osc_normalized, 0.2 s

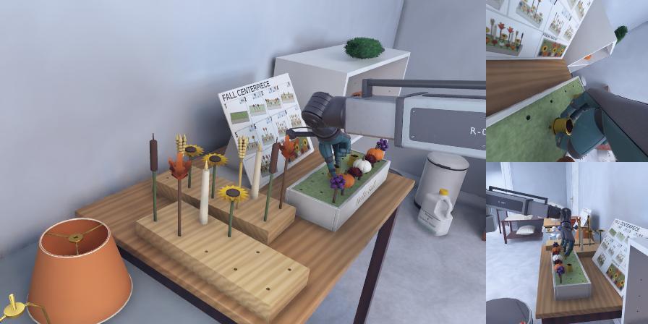R 415 -470 107, -35 4 -94, -13 -99 1, 22, tips 15 28 122, 23 66 123, 6 65 123, -8 29 66, -17 31 59. Base. Camera 509 574 579, 14 -89 -42, -98 -19 9

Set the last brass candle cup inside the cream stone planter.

[0.003, 0.002, -0.084, 0.000, 0.000, 0.000, 0.84, 0.000, 0.000, 0.000, 0.000, 0.000, 0.000, 0.000, 0.000, 0.000, 0.000, 0.000, 0.000, 0.000, 0.000, 0.000, 0.000, 0.000, 0.000]
